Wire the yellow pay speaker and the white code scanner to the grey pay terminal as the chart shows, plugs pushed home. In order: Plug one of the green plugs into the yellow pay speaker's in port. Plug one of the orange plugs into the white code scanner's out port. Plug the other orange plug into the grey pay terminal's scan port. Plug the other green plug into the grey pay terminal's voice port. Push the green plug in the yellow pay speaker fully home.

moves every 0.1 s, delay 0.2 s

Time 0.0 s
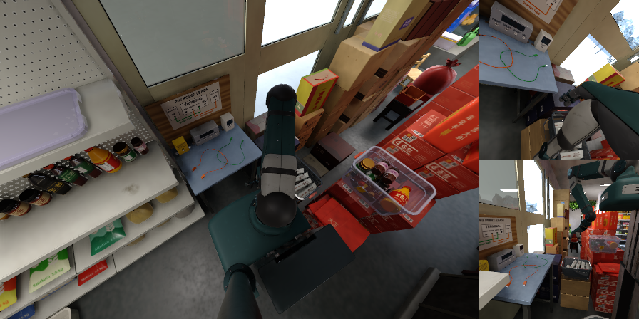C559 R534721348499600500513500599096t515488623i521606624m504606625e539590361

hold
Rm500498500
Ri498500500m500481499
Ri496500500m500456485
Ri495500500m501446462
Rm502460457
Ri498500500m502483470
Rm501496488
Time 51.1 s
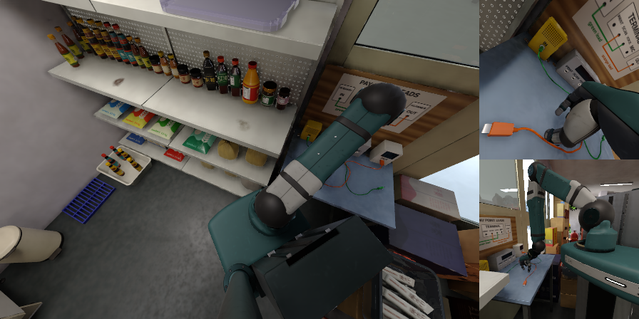C559 R606704349518598496560492580018t514524625i515570625m506543574e581565326

R458508498493481496500
R469506499495486498500
R483503500497493499500
R494501500
hold
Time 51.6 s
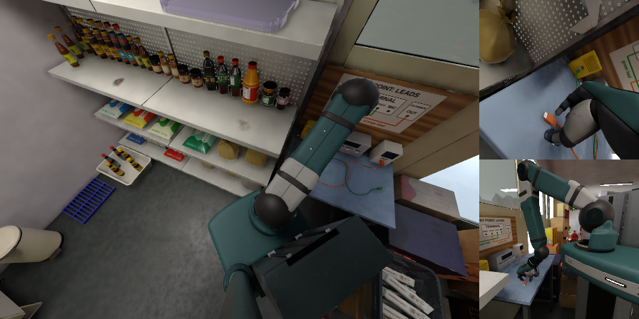C559 R587707347528596491534500594018t514524625i515570625m506543574e576569334

hold
hold
R500500501
R500500501500500500500
R500500501
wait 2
R507502504500500499500
R513504507499499498500
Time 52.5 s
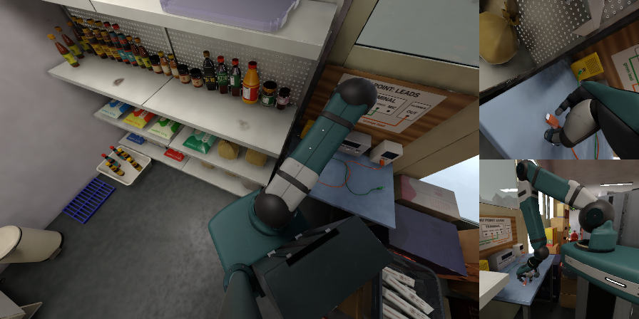C559 R587707347527596491533500594018t514524625i515570625m506543574e576569335

R516506508499499498500
R515507508499499498500
R510511505
R504515502500499499500
R501512501
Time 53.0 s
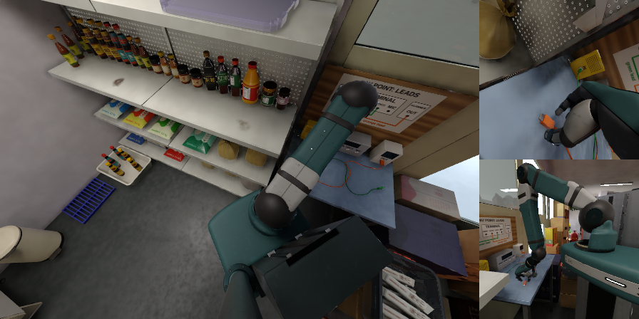C559 R594710351530595490532500595018t514524625i515570625m506543574e578572335

R500506500500500500500
hold
Rt501500500
hold
hold
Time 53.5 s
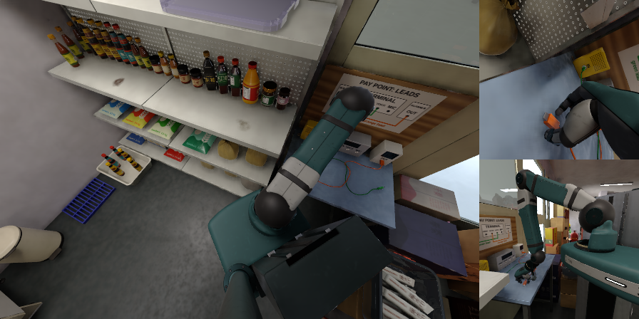C559 R594714351531595490532500595018t514524625i515570625m506543574e580576336

Rt501506500i500495500
hold
Rt501506500i500494500
Rt501506500i501494500
R500502500i501494500
Rt501506500i501493500
Rt501506500i501493500
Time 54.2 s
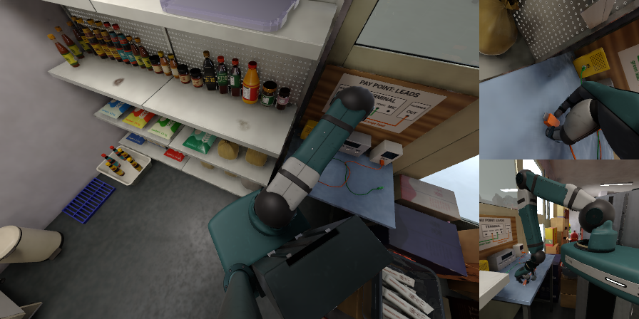C559 R594714351531595490532500595009t515530625i515565626m506543574e580576336

Rt500502499i500496499
Rt501506498i501492497m500500499
Rt501510497i502488496m500500497
Rt501511496i502487496
Rt501512496m500500497
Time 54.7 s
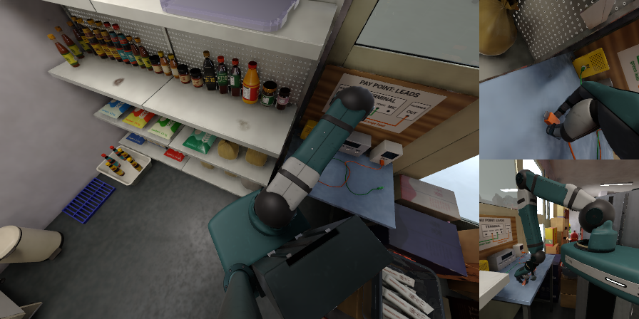C559 R594714352531594490532499595005t515533625i515562626m506543574e580576336

Rm500500497
Rt501511497m500500497
hold
R502501501501503503500t501509498i502489497m500500497
R506501504503510507500i502490497m500500497
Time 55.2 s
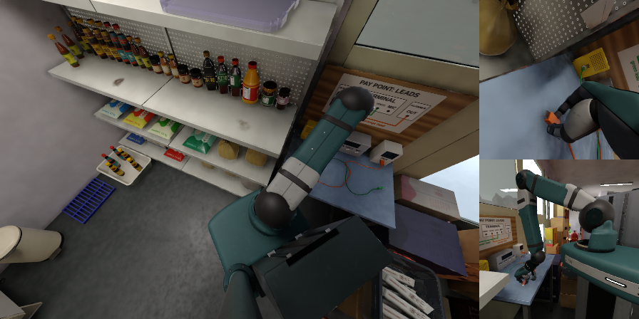C559 R594714351531594490532499595004t515533624i515562626m507544568e580576336

R510500507505516511500t501508498i501492498m500500497
R512500509507520514500i501493498m500500497
R513500510508523514500t501507498i500495498m500501498
R513500509510524514500i501495499m500501500
R513500509511524512500t501506499i501496499m500500502
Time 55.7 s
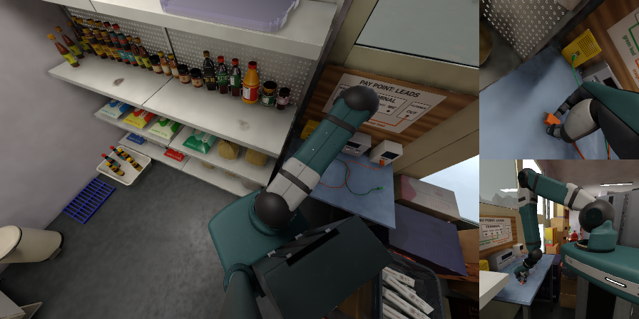C559 R598714355509599494559499581006t515532625i515561626m507544564e581573334

R512501508512523511500i501495499m500500503
R511501508513523510500
R511501508514523509500
R511501507516522508500
R511502507517522507500t501507498i501493498
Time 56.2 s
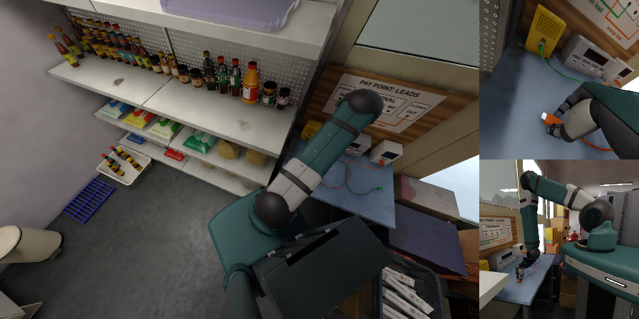C559 R604714361490598518588500548006t515532625i516562626m507544567e584575332

R510502507519521506500
R509503507520519504500
R508503506522518503500m500500499
R508504505523517502500
R508504505525515501500
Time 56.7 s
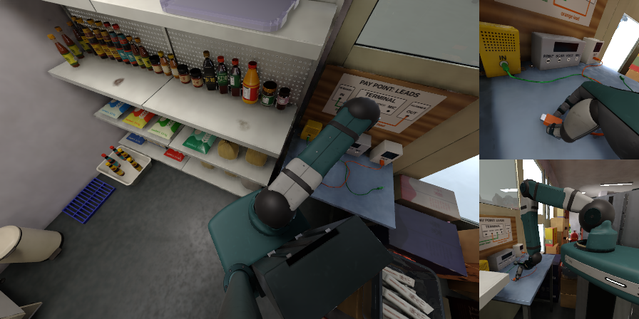C559 R609714366494583555599500511005t515533625i516561626m507544567e588584334

R507505506526513500500
R506505505524510499500
R504504504519506498500
R503502502512504498500
hold
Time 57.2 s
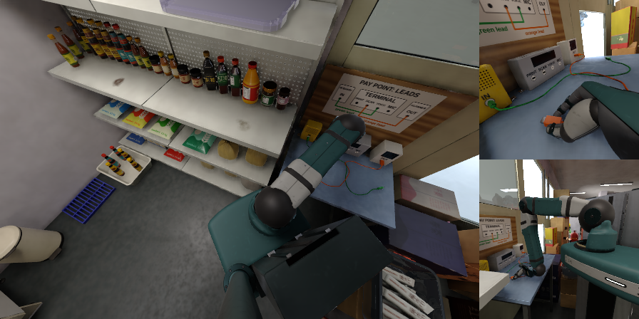C559 R613715370508553585600500490005t516533625i516561626m507544566e591603337

Rt499506498i500494498
R500500500500500500500t499505499i500495499m500500501
hold
Rt500503499i500497499
R500501500t501500500i500499500m500500499
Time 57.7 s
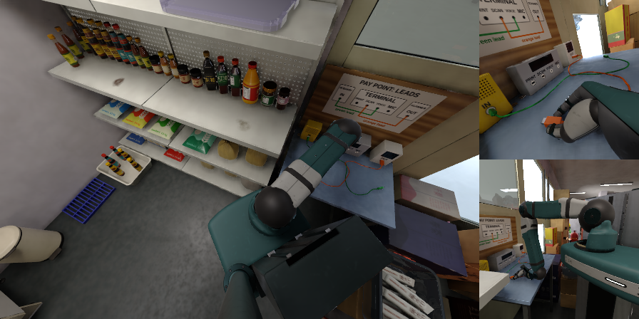C559 R613715370510549587599500489006t515532625i515561626m507544567e591605337

Rt500498500i500502500m500500499
Rt500496500i500504500
Rt500491499i500510499m500500502
Rt499490499i500510499m500498504
Rt499492499i500508499m500499504
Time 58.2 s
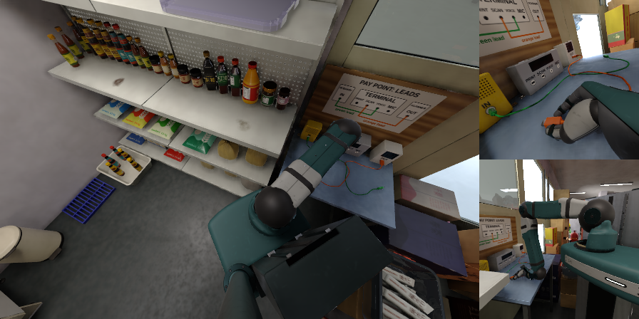C559 R613715370510549587599500489012t516528625i515566626m507544566e591605337

Rt499496500i500502500m499500505
Ri500499500m499501504
Rt499500501i500498501
Ri500498500m500500502
Rt499501500
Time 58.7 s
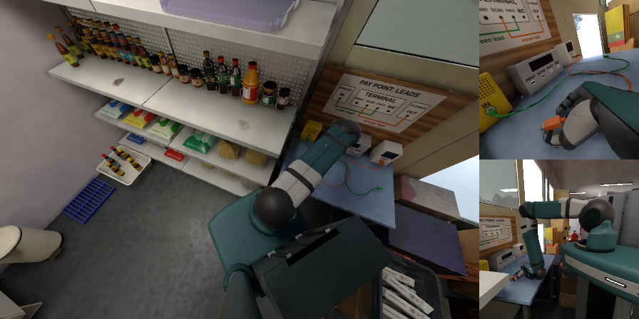C559 R613715370510549587599500489022t516521624i515572625m506544573e591605337

Rt499501500
hold
Rt499501500
R502500500t498491500i499509500
R506499500500501500500t498490499
R511499501500502500500t499489499
R516499503500502500500i500502500
R519499504500502500500t501500500
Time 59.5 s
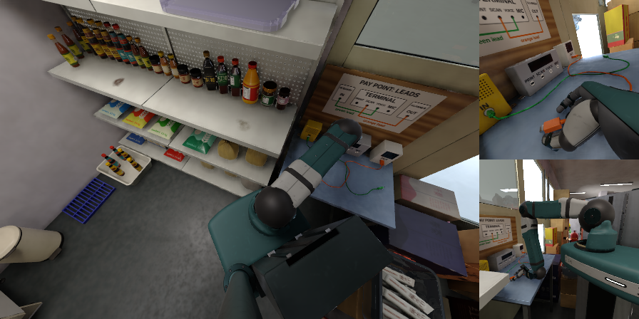C559 R616715371511549587599500487034t514513624i515579625m506544574e592605337

R519500503500502500500t501503500
R519500503500502500500
R519500503500502500500
R511501498
R495502490
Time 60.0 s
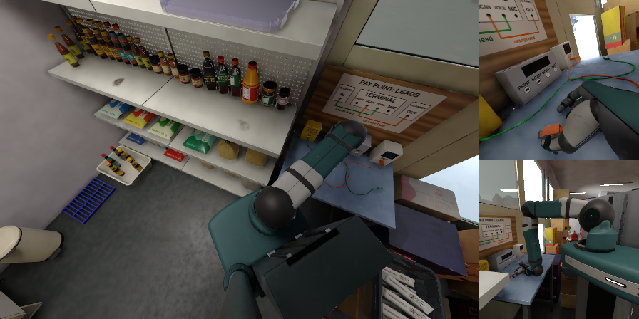C559 R626715373514548586599500484033t515513624i515579625m506544574e594604334

R488502488500500500500
R492501493t500501501
hold
Rt499501501
hold
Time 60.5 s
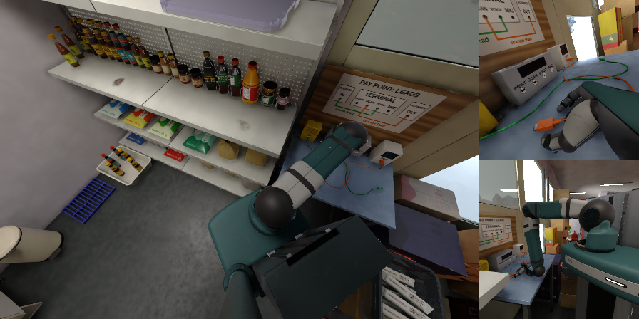C559 R624715369515548586599500483032t516514625i515579625m506544574e595605334

R501500505
R504499513500498500500
R509498514
R515499508500501500500
R518499503500502500500
R519500502500502500500
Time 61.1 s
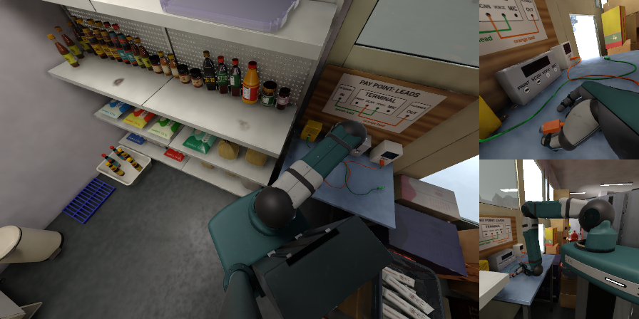C559 R626715374514548586599500484032t515515625i515579625m506544574e594604334

R510500498
R494502490500501500500
R487502488
R492501493t500499499
R498501498t499499499
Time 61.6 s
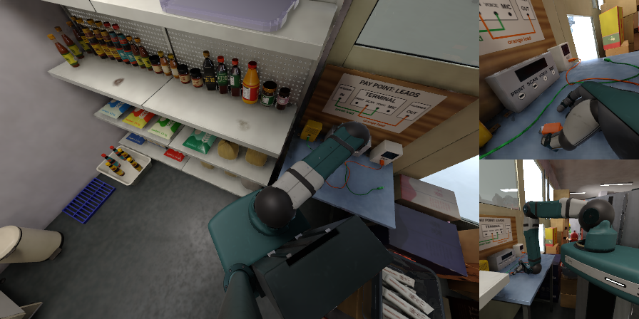C559 R630715372516548586598500481032t516515625i515579625m506544574e595604333

hold
hold
R499500501
R499499502
R499499503500499500500
R499500503
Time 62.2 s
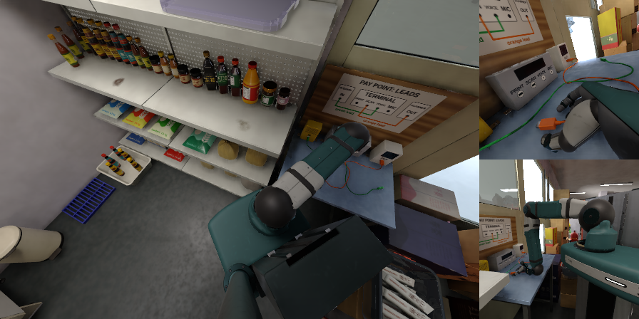C559 R629715371516548586598500481032t516514624i515579625m506544574e595604333

hold
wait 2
Rt500505500i500495500
hold
Ri500495500
Rt500504500i500495500
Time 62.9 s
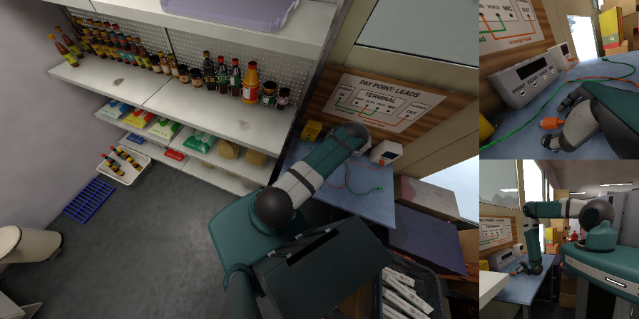C559 R628715372516548586598500482029t515516624i515577625m506544574e595604333

hold
Rt500503500i500496500
Rt500503500i500496500
Rt500503500i500496500
Rt500503500i500495500
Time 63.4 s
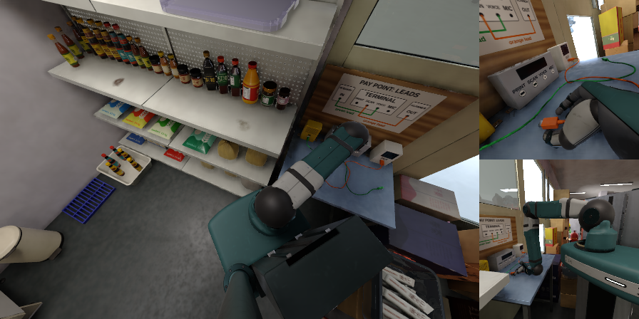C559 R628715372516548586598500482021t516521624i515571625m506544574e595604333

Rt500504500i500495500
Rt499504500i500495500
Rt499504500i500495500
Rt499504500i500495500
Rt499504500i500495500
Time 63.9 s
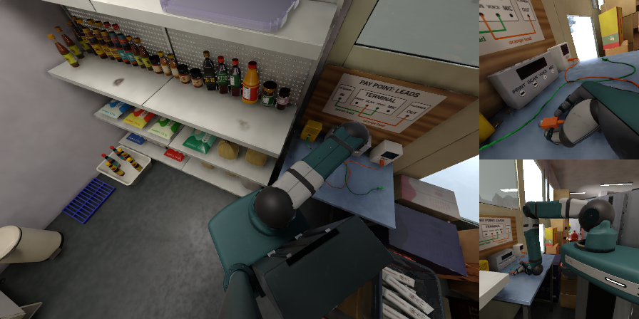C559 R628715372516548586598500482012t516526624i515564625m506544574e595604333

Rt500504500i501495500
Rt500503499i501495498
Rt501514496i503486495m500500498
Rt501518494i503483493m500500497
Rt501514496i502488496m500500497
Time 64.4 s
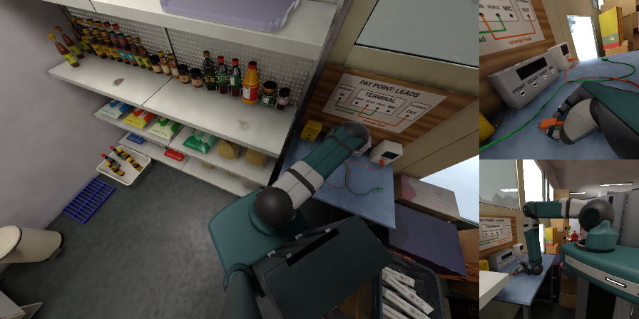C559 R628715372516548586598500482007t516529624i516558625m506544574e595604333

Rt501515496i501487495m500500497
Rt501514496m500500497
Rm500500497
hold
Rm500500497
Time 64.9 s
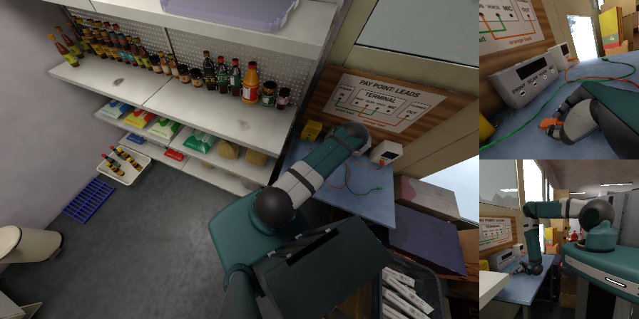C559 R628715372516548586598500482006t516530624i516558625m506544569e595604333

hold
R499500499m500500497
hold
Rm500500497
hold
hold
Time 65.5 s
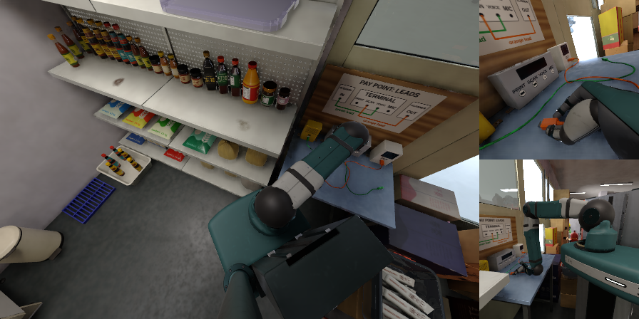C559 R628715372516548586598500482006t516530624i516558625m506544565e595604333

R501485500
R503471501
R516470504500502500500
R531476507501503500500
R541486510501504500500
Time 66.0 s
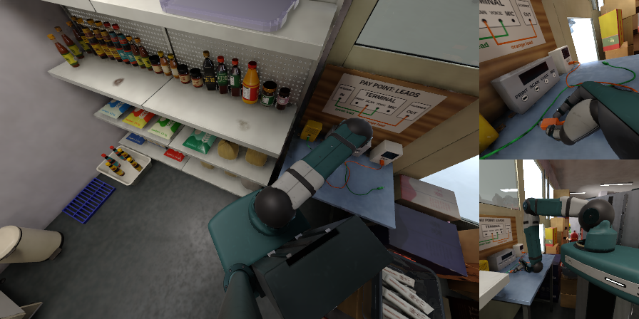C559 R630707372516548586598500482006t515530624i516558625m506544563e594595331

R546496511500504501500
R547502512500504501500t502516495i503485495m500501500
R545504513501503500500t502519494i503482493
R532508515t503522492i504479491
R518511514500500500500t503525490i504476489
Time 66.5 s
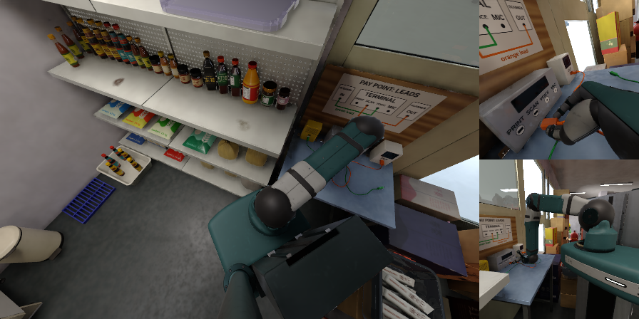C559 R653703378521547585597501475006t516530624i516558625m506545563e597596328

R508508508t503528489i505474487
Rt503530487i506471485
Rt503527489i505473487
Rt502520493i503481492m500500499
Rt501513496i502487495
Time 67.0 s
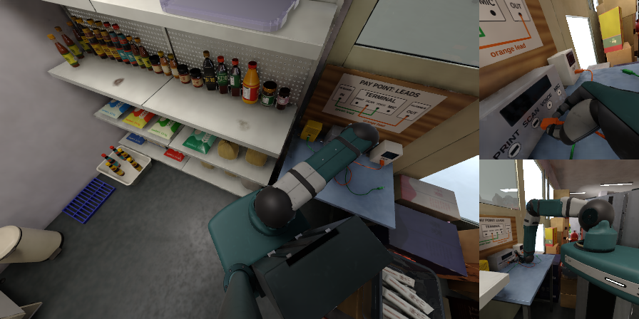C559 R660707383522547586597501475005t516531624i516558625m506545563e598601328

hold
R502499503499499500500t502514496
R503499507498499499500
R503500507499499499500
R502500505
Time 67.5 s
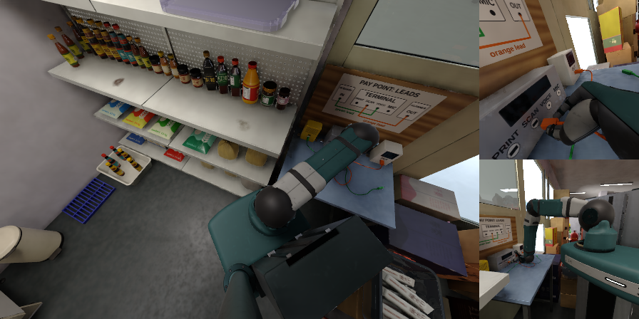C559 R660706384521548585597501475006t516530624i516558625m506545562e598601329

hold
R500500501500500500500
R500499501
R499499501
R499500501
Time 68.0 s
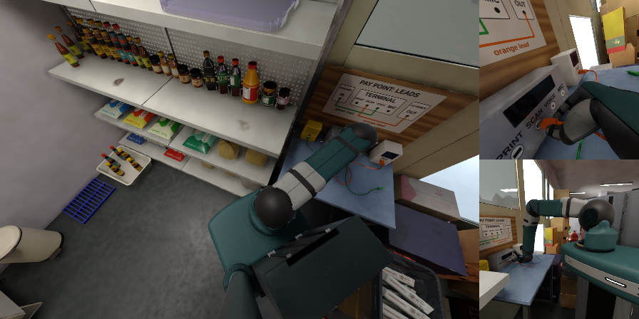C559 R661707386521548585597500476006t516530624i516558625m506545562e598601329

R500502500
R501503500
R503501500
R503499499
R502497499
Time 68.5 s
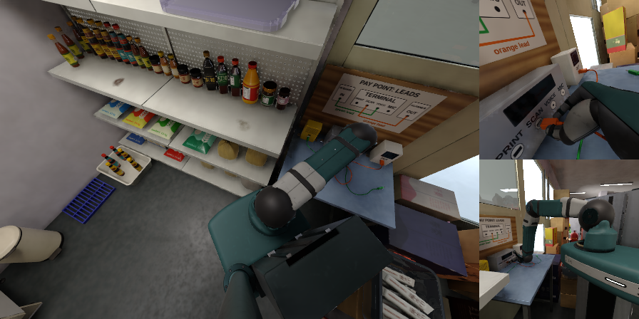C559 R661707386521548585597500476006t516530624i516558625m506545562e598602329

R501497500
R500498501
R500500502
R501501503t502517494i503484494
R501501504t502521493i503481492
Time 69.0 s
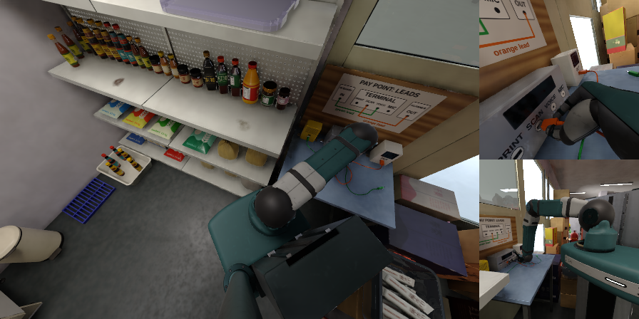C559 R661706386521548585597500476006t516530624i516558625m506545562e598601329

R500501505500499500500t503524491i504478490
Rt504526490i505475489
R501501503t505529488i506472486
Rt505530487i505471485
Ri506471485
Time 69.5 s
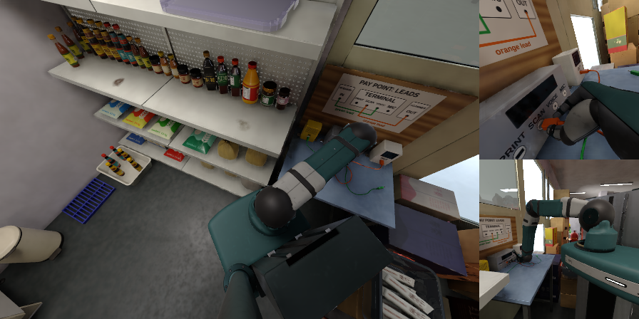C559 R661706388520548585597500477005t515532624i516558625m506545562e597602330

Rt505528488i505472486
Rt504521493i504479491
R500501503t504515496i503484494
R498501503t503511497i501487496
R496501504500499500500t503509498i501490497
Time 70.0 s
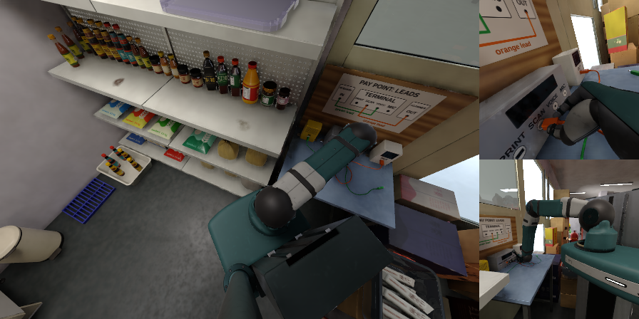C559 R661706388520548585597500477005t515532624i516559625m506545562e597602330

R495501505t503507498i501491497
R494500504500499500500t502506499i501492498
R496500503t501505499i501493498m500500501
Rt500505499
Rt500504499i501494498m500500502
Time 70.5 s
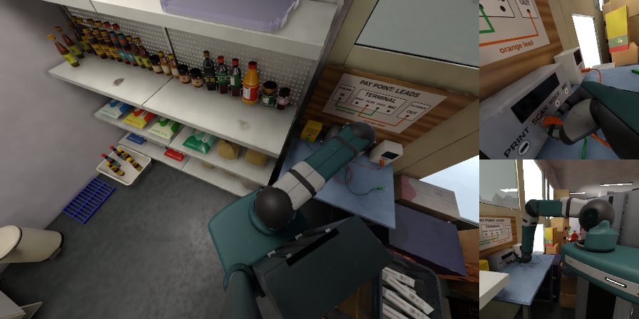C559 R659706388519548586598500478007t517531624i516560626m506545562e597601330

hold
Rm500500502
Rt499505499
R499501504t500513496i502485495m500499502
R499501506500499500500t501524491i504475489
R500500508t502530487i506469485m500500499
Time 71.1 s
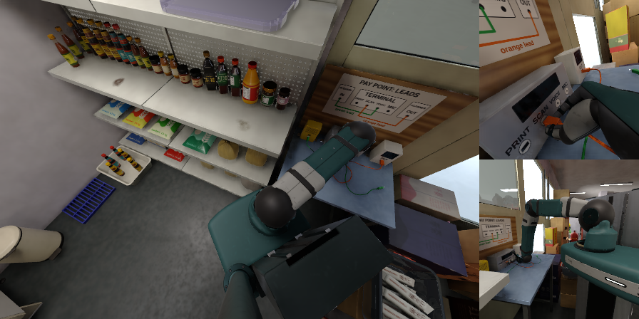C559 R659706389519548586598500478007t517530624i516560625m507545565e597601330

R501500510
R501500512m500501498
R501501513500498499500t503528488
R501502513
R501502511500499500500
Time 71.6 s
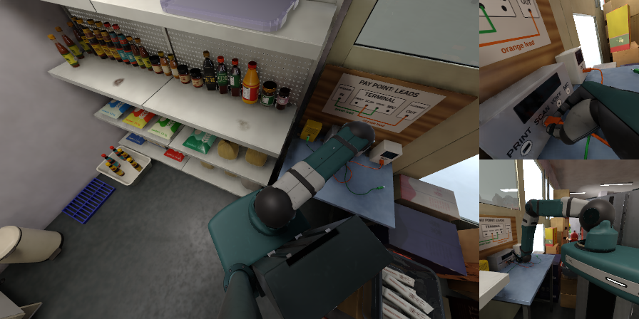C559 R660706390518548586598501479005t516533623i516559625m507545564e597602332

hold
hold
R500500505t502519493i504479491m500500499
R500500502500500500500t501505499i501495499m500500499
R500500501t500499500i500501500m500500501
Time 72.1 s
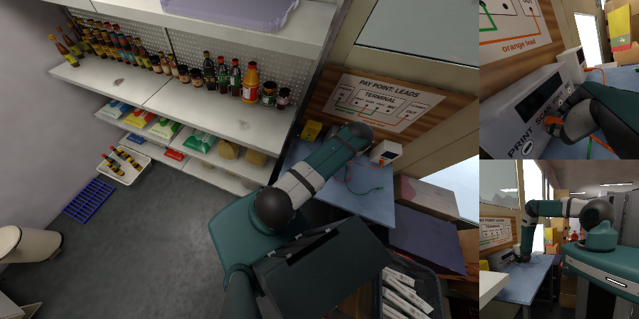C559 R660707391518548586598501479005t516532624i516559625m507545564e596602331

R498499500t500497500i499504500m500500501
R497495496500500500500t500494500i499507500m500500502
R496490492t499491500i499510500m500499505
R495483489500501500500t499495500m500500504
R494479488i500503500m500499506
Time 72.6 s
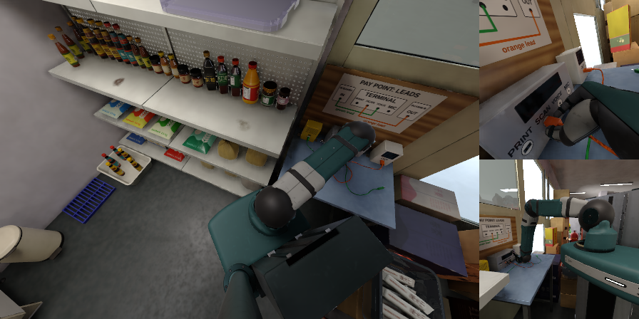C559 R659705388519548585598500478014t516527624i515565626m507545565e596599330

R495486493m500499505
R498495498500500500500
Rm500500502
Rm499500502
R501500498t500494501i500505500
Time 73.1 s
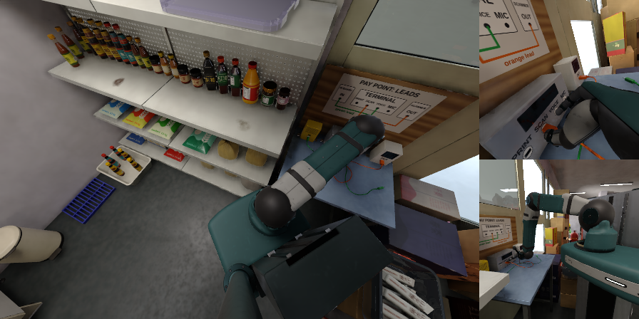C559 R657699385520548585597500477019t515523624i515571626m507543572e596592328

R507498488500502500500
R515497475499505500500
R522496466499507500500t500498500
R526496460498508501500
R527497457498508501500
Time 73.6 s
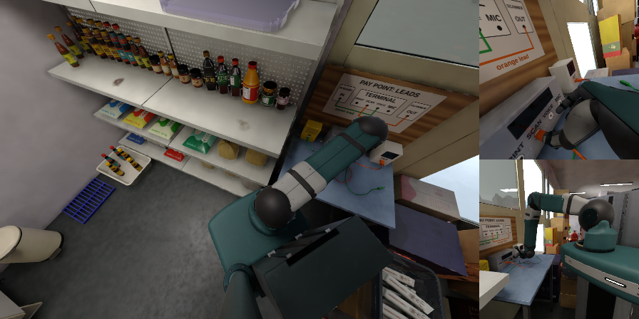C559 R662698377524549584596500472027t515518625i515576626m506543574e598591323

R527499456498509500500
R528502457499508500500
R528506457499508500500
R527509457498508501500
R526512457498508501500
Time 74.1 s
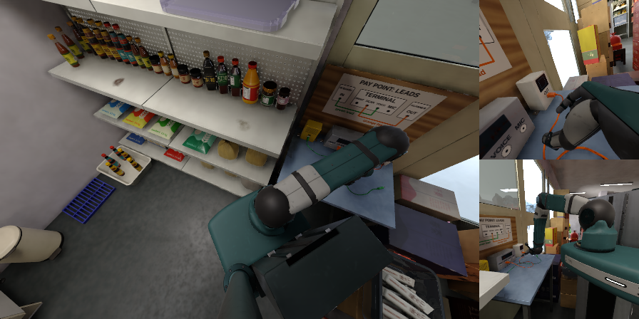C559 R677698355536551578591500458027t515517625i515576626m506543574e605591311

R526514457499508501500
R526514459499508500500
R521512466499506500500
R515509474499504501500
R508504485499502500500
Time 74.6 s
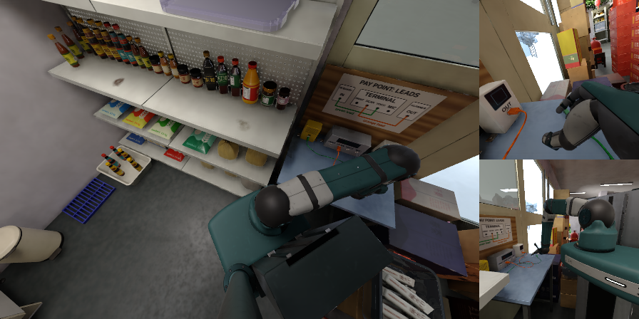C559 R691705333546554571584500445027t515517625i515576626m506543574e610598301

hold
hold
hold
hold
R507503501500500503500
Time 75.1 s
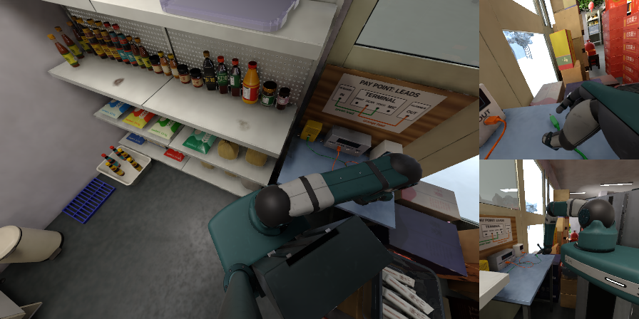C559 R694706328548555569582500443027t515517625i515576626m506543574e611599299

R513506502499500505500
R515508502499500505500
R513509501499500504500
R507512500
R502514501
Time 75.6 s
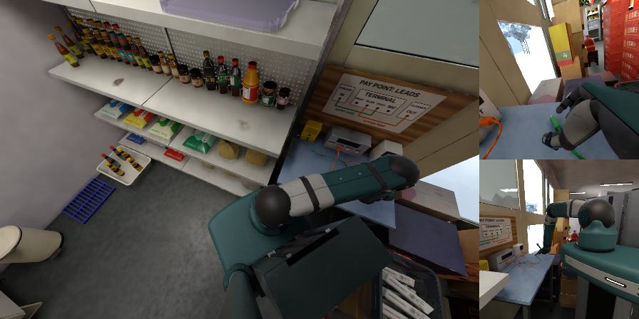C559 R699710329544559568582505443027t515517625i515576626m506543574e611603299

R497510507500499500500
R494503515500497499500
R491501518500497498500
R491501519501497498500
R492501519501497498500
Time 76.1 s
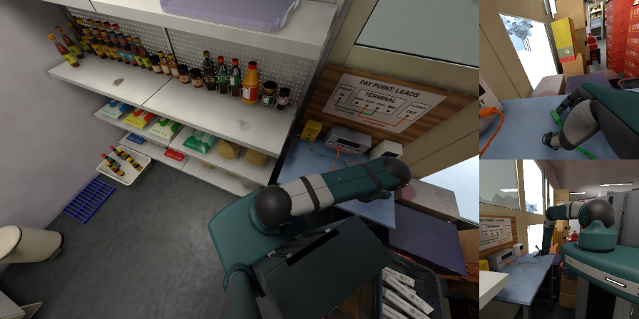C559 R698714334543558569584504445028t515517625i515576626m506543574e611607302

R492501518501497498500
R496501504501499497500
R500502490501501497500
R501502490
R501501496500501499500
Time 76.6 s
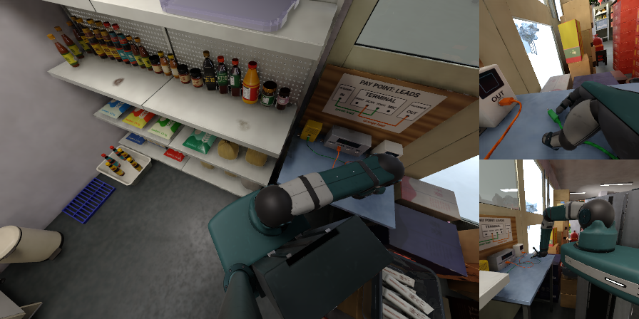C559 R695715338544555571585501447028t515517625i515576626m506543574e611609304

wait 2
R500501500500500500500t500501499
Rt499501499
hold
R500501500
hold
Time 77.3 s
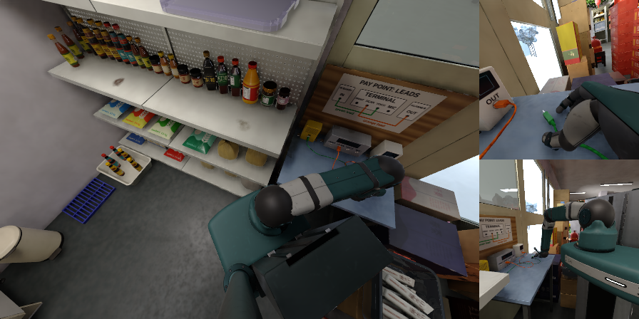C559 R696715337544555571585500447027t516517624i515576625m506543574e611609303

Ri499501499
hold
Rt499500501
R502500501
R506499503
R508499504i500500501
R509500504
R507501503
hold
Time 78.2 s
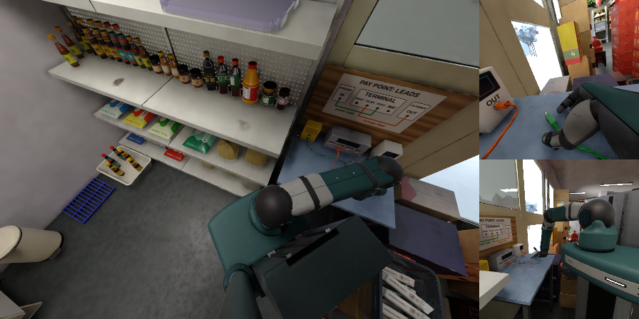C559 R698715338544555571585500447028t515517625i515577625m506543574e611611304

R501501500500500500500t499500499
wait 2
Rt500505500i500494500
hold
Ri500494499
Rt500504500i500493499
